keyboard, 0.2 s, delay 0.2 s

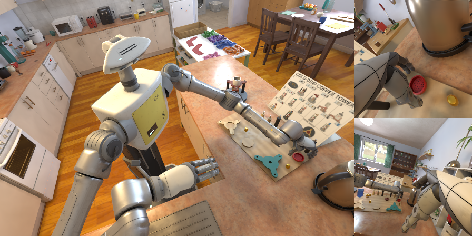R -1 511 257, 44 77 46, 85 -52 5, 104, tips 9 -10 133, 25 112 135, 7 113 135, -11 113 131. L 579 882 488, 0 100 0, -99 0 14, 79, tips 11 -3 134, 25 -98 136, 7 -98 135, -11 -43 72. Base. Camera 927, -9 71 70, 99 13 0

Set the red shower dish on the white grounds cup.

L> f6 x31 thumb 1 -6 0 index 0 8 0 middle 0 7 0
